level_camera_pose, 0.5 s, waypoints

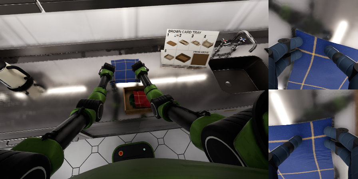R 30 872 598, 1 100 1, -4 1 -100, 36, tips 0 -27 145, 12 26 147, -12 26 147. L -193 872 581, -1 100 1, -28 -1 96, 36, tips 0 27 145, 12 -26 147, -12 -26 147. Base. Camera 900, 0 88 48, 100 0 0
R508718400501600501496501400036t500500500i500500500m500500500 L452718395499600501472499596036t500500500i500500500m500500500 B500500500

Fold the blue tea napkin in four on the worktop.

R509720399501600500497500400036 L452720395500600501477499597036
